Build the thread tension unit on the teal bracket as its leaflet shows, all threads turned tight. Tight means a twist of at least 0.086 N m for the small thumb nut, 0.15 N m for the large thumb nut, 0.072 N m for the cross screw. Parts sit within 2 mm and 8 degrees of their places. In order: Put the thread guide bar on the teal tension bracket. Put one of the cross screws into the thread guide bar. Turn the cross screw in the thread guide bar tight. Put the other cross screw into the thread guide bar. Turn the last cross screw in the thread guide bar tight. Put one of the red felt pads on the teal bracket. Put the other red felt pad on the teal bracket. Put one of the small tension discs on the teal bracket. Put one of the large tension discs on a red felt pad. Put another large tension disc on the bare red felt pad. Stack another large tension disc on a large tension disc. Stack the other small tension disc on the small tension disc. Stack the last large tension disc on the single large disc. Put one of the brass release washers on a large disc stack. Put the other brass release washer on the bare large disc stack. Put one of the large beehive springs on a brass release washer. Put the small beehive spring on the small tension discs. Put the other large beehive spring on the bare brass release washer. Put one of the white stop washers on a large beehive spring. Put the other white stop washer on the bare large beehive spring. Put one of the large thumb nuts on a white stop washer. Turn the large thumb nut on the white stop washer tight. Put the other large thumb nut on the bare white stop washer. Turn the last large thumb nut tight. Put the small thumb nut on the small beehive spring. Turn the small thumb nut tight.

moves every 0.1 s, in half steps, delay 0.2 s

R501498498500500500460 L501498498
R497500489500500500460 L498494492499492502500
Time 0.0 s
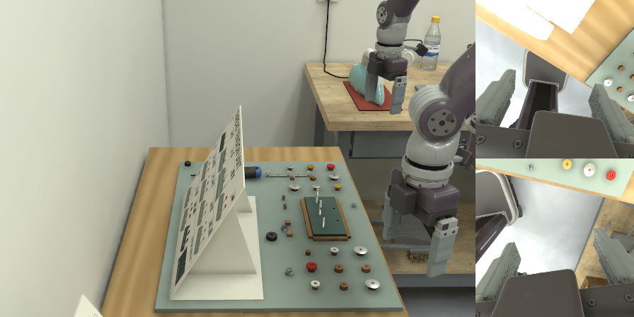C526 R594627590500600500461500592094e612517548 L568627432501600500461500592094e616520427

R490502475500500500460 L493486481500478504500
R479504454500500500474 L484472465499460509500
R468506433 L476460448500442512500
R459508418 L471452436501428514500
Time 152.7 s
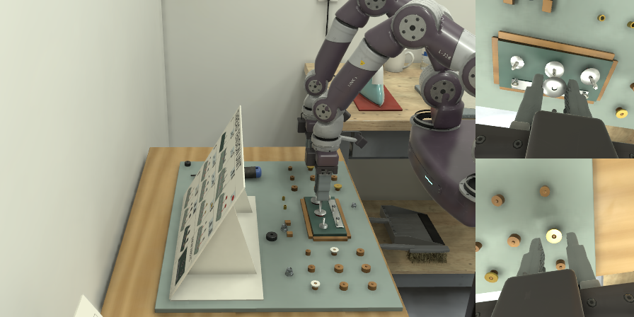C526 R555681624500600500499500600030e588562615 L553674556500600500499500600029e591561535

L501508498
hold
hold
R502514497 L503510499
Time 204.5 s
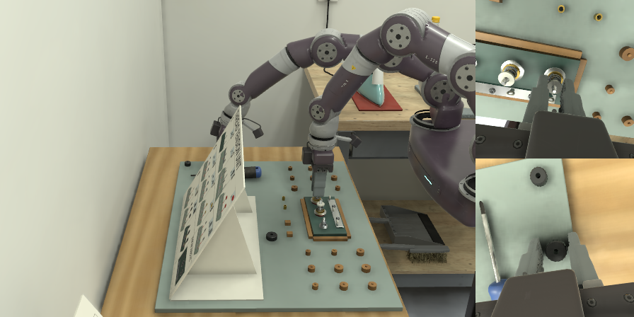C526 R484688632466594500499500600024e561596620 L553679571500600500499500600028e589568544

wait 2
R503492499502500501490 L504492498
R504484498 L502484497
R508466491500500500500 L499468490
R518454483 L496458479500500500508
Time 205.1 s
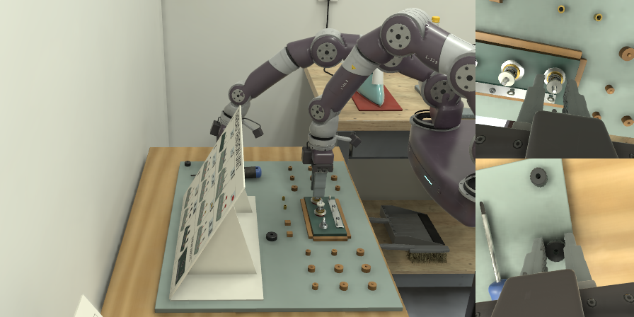C526 R484688632466594500499500600025e561596619 L553678571500600499499501600026e589567544

R541456464 L491470450
R563470443 L483488424
R575482431 L478500409
R577486428 L476506405
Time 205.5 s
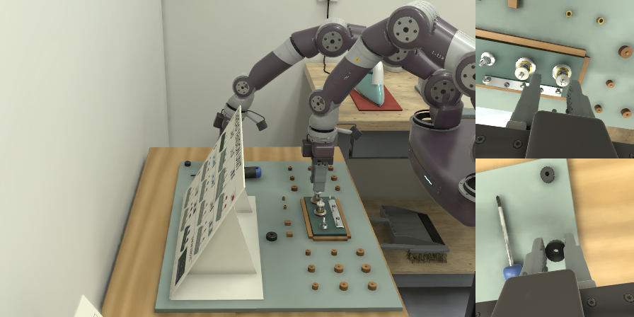C526 R488680629465594500500500600025e564587617 L552672566500600500499500600034e591563539

R578488430 L477508404
R580490431 L477508404499502502500
R578490430 L479508405
R579488429 L478508406
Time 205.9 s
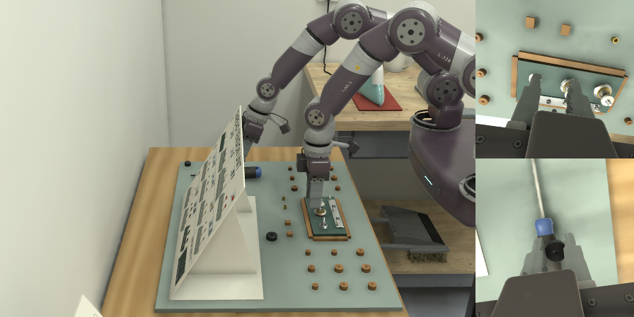C526 R503677614465594500500500600025e573574609 L546673546500600500499500600034e587562529

R579488429 L479508412
R578488430 L482506423
R578490430 L487504445
R579490429 L493502465
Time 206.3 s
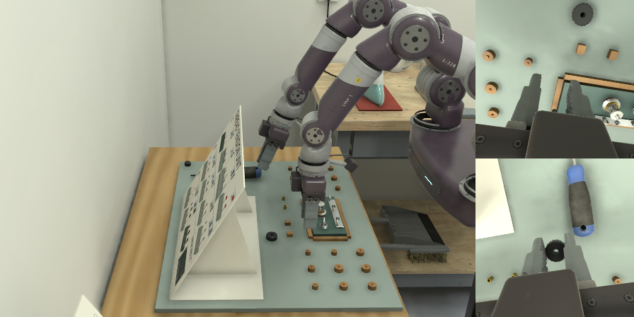C526 R521674598465594500500500600025e585564599 L541675525500600501500499600034e583563517

R581488430 L497500482
R580488431
R573492435
R564494441
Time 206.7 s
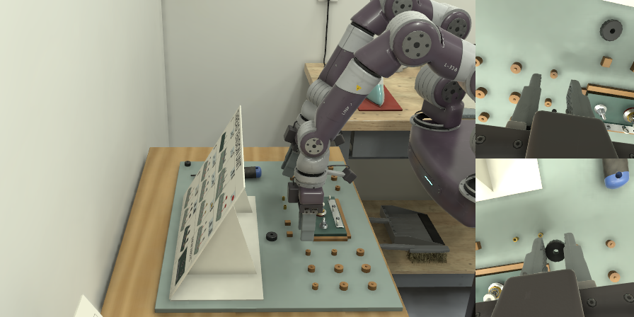C526 R535672585465594500500500600025e596562594 L539676518500600501500499600034e582563514

R551494456e530494486
R534496472e513492489
R518498485e502494492
R508500495e499498497
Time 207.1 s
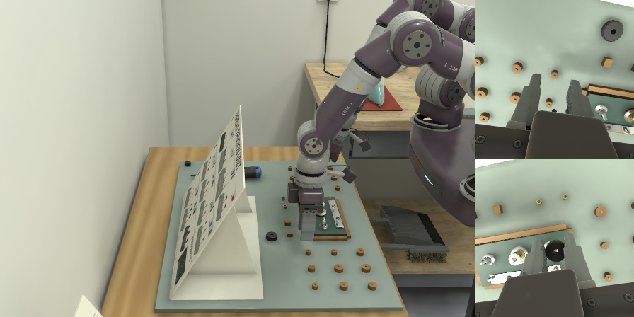C526 R549670573465594500499500600025e607561591 L539676518499600500500500600034e582563514

Re498500499
hold
hold
hold
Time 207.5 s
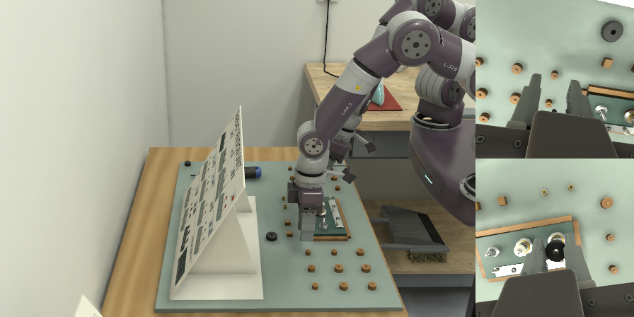C526 R551670571466594500499500600025e607560590 L539676518499600500500500600034e582563514

hold
R502500501 L501498503
hold
R502498501
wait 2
R502508501
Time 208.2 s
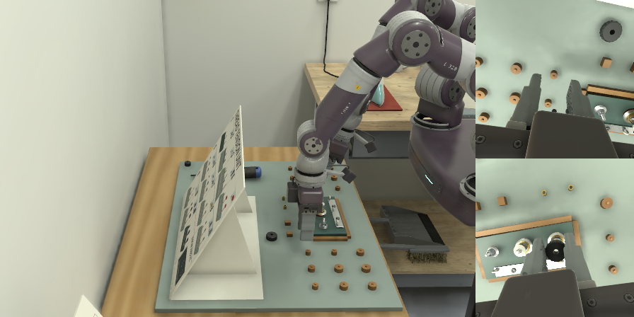C526 R550670571466594500499500600025e607561590 L539676518499600500500500600034e582563514

R501518498
R501520498
R500514500
R502512501
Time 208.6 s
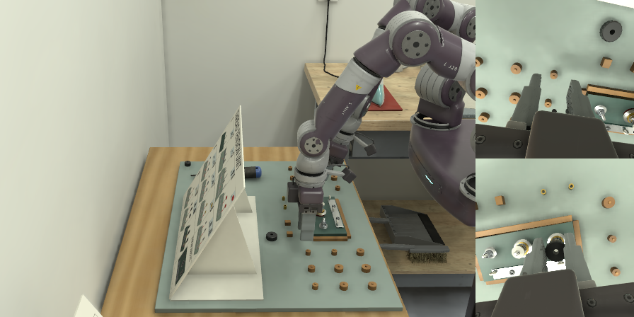C526 R550673571466594500499500600025e607562590 L539676518499600500500500600034e582563514

R503512502
hold
hold
hold
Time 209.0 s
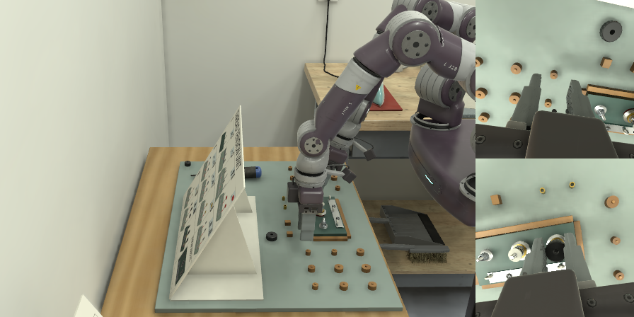C526 R550676571466594500499500600025e606565589 L539676518499600500500500600034e582563514

R502500501500500500510
R502500501500500500509
hold
hold
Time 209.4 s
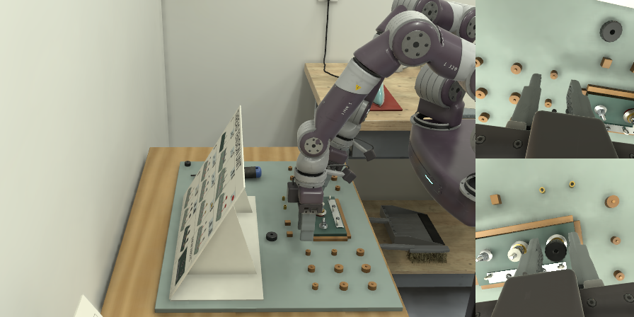C526 R550676571466594500499500600035e606565589 L539676518499600500500500600034e582563514

R503498499506482494500
R505500496515454483500
R507502497518432474500
R506504499518426471500
R506504501515426472500
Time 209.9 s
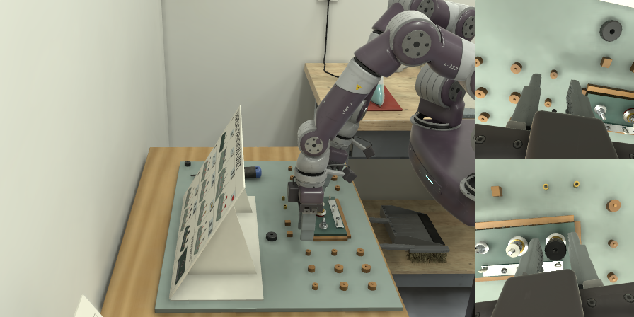C526 R551676570474597499477494597034e596560586 L539675519499600500500500600034e582563515

R508502502511424474500 L504498500
R508498502506414478500
R505498503503406483500
R503498502502402492500
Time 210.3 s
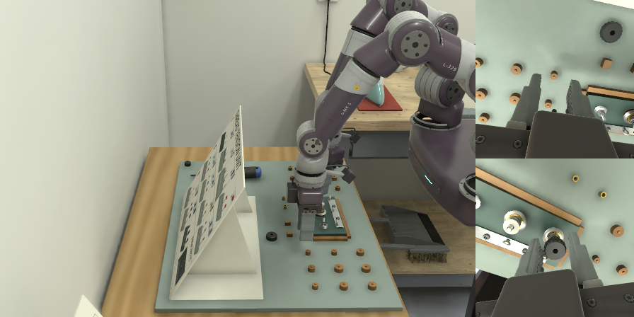C526 R552677571492600500433494574034e589559584 L539676518499600500500500600034e582563514

R502500501501400498500
R503498499500402500500
R502498501500402500500
R502498501502402501500
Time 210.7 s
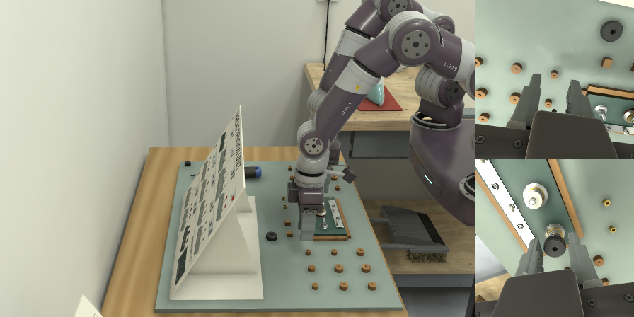C526 R552677571500600500401500512034e586560584 L539676518499600500500500600034e582563514

R502500501502402501500
R503500499500402500500
R502498501500402500500
R502498501500402500500
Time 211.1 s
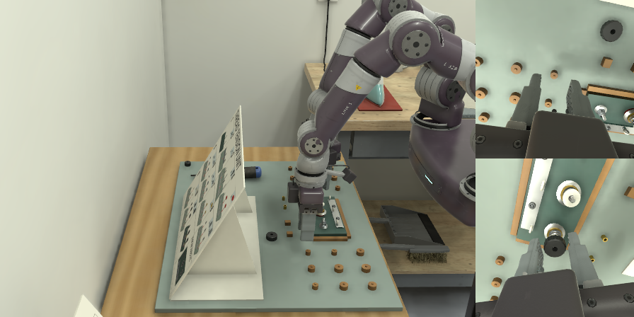C526 R552677571500600500418500443034e587560584 L539676518499600500500500600034e582563514

R502498501500402500500
R502498501500402500500
R502498501500416500484
R502498501499454502500
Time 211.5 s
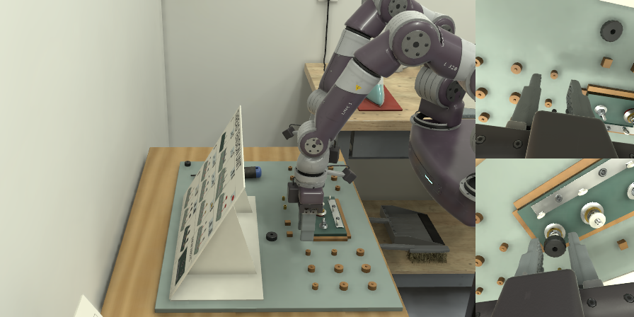C526 R552677571500600500476500403034e586560584 L539676518499600500500500600034e582563514

hold
hold
hold
hold
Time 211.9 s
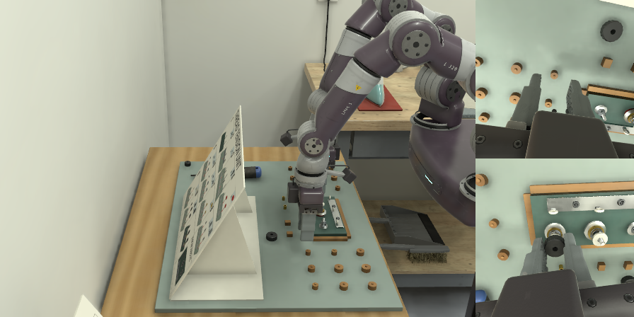C526 R552677571499600500515500401024e587560584 L539676518499600500500500600034e582563514

R502498501500546500490
R502500501500592500500
R503500499500612500500
R503498499500612500500
R503498499500612500500
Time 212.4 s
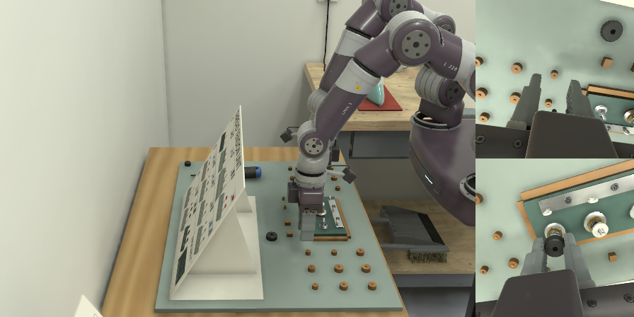C526 R552677571500600500471500404024e587560584 L539676518499600500500500600034e582563514

R503500499499612502500
R503500499499610502500
R502500501497610501500
R502498501498612499500
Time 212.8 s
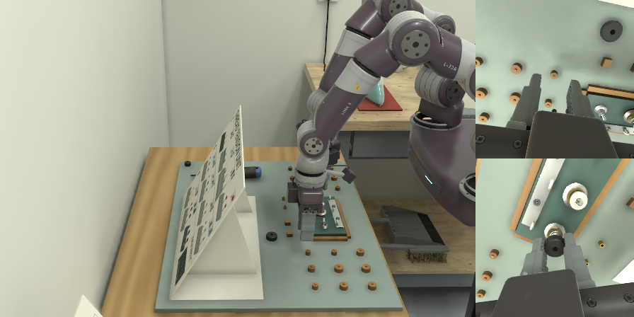C526 R552677571500600501410500456024e587560584 L539676518499600500500500600034e582563514

R502498501500612500500
R503498499500614500500
R503498499500612500500
R501498498500612500500
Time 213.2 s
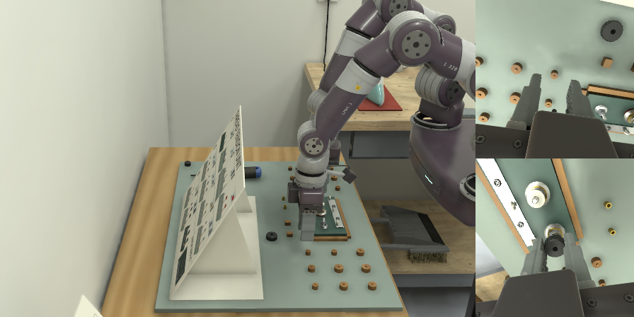C526 R552677571500600500404500527024e587560585 L539676518499600500500500600034e582563514

R500498500500612500500
R500498500499612502500
R502498501499612502500
R502498501499614502500
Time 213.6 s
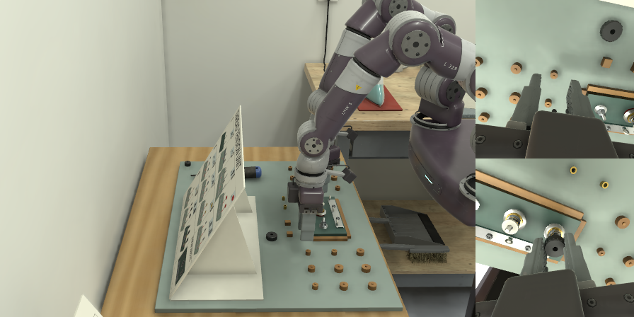C526 R552677571500600500455500589024e587560584 L539676518499600500500500600034e582563514

R502498501500612500500
R502498501500612500500
R502498501499612502500
R502498501499612502500
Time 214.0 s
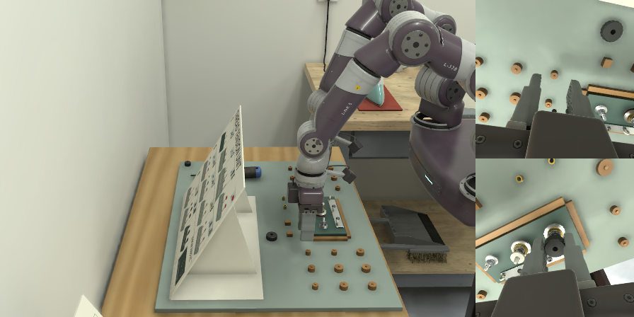C526 R552677571500600501536500593024e587560584 L539676518499600500500500600034e582563514

R502498501499612502500
R502498501499612502500
R502498501499612502500
R502498501499612502500
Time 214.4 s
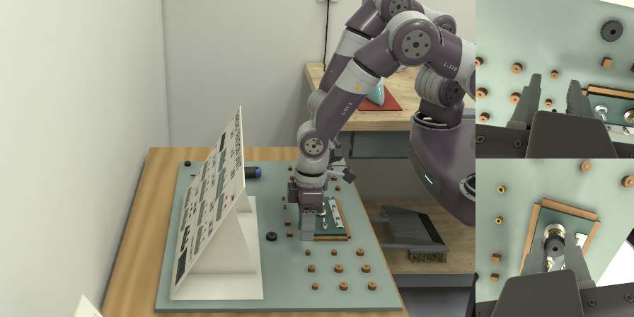C526 R552677571500600500593500536024e587561585 L539676518499600500500500600034e582563514

R502498501499612502500
R502498501500612500500
R502498501500606500510
R502498501500566500507
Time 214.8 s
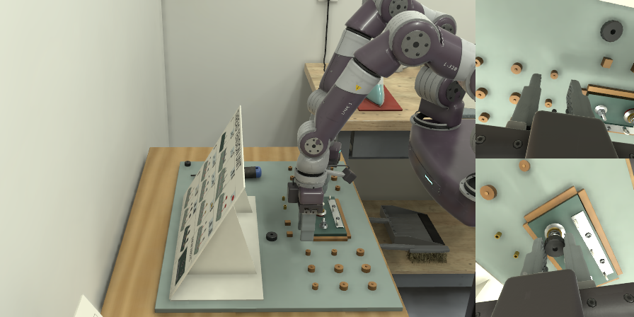C526 R552677571500600500584500446024e587561585 L539676518499600500500500600034e582563514

R502498501500524500500
hold
hold
hold
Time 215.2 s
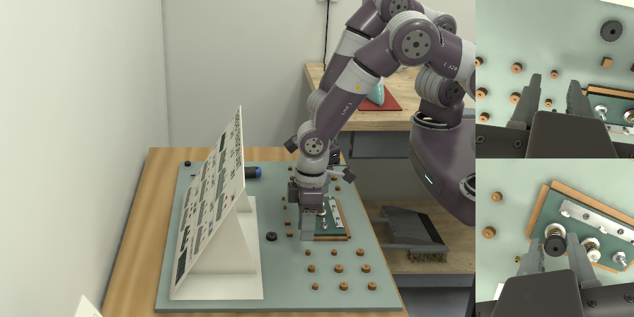C526 R552677571500600500557500418031e587561585 L539676518499600500500500600034e582563514

R503500499500454500500
R503500499500406500500
R502498501500388500500
R502498501499388502500
R502498501499388502500
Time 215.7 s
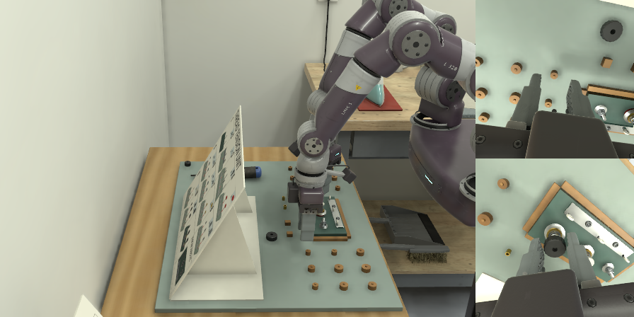C526 R552677571500600500581500441031e587561585 L539676518499600500500500600034e582563514

R502498501500388500500
R502498501501388498500
R502500501500388500500
R503500499500388500500
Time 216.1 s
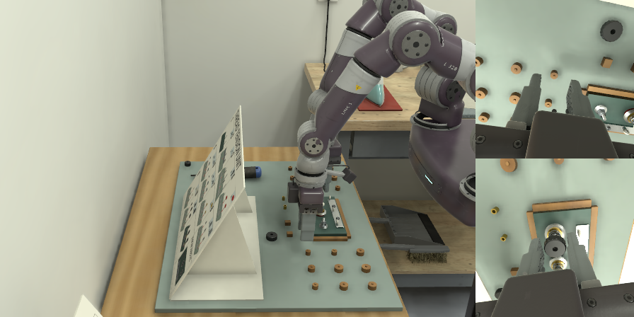C526 R552677571500600500598500520031e587561585 L539676518499600500500500600034e582563514

R503498499500386500500
R500498500500386500500
R500498500500388500500
R502498501500388500500
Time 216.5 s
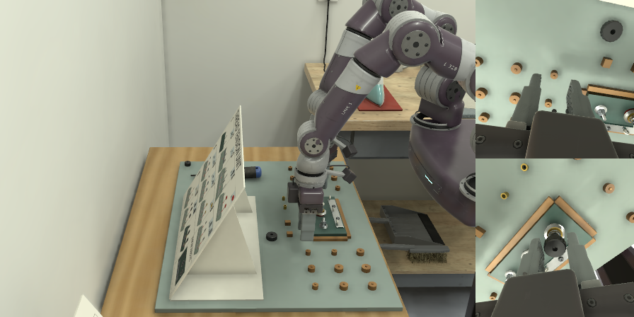C526 R552677571500600500551500586031e587561585 L539676518499600500500500600034e582563514

R502498501500386500500
R502498501502388501500
R502498501502388501500
R503498499500386500500
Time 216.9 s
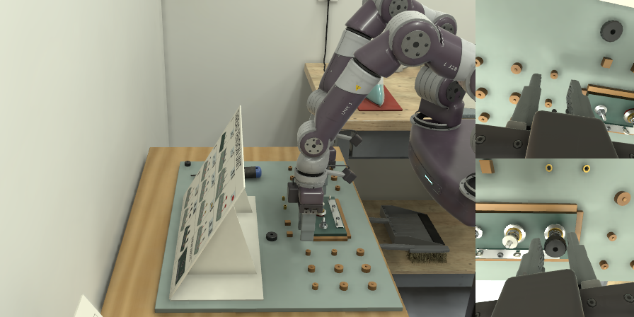C526 R552677571500600500470500595031e587561585 L539676518499600500500500600034e582563514

R502498501500386500500
R502498501500388500500
R502500501500388500500
R502500501500386500500
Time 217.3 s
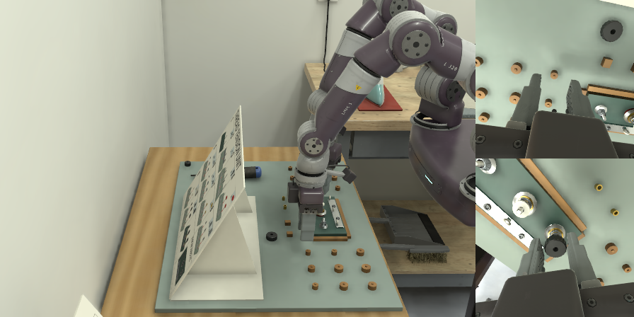C526 R552677571500600500409500541031e587561585 L539676518499600500500500600034e582563514

R502498501500388500500
R502498501500388500500
R502498501500388500500
R503498499500388500500
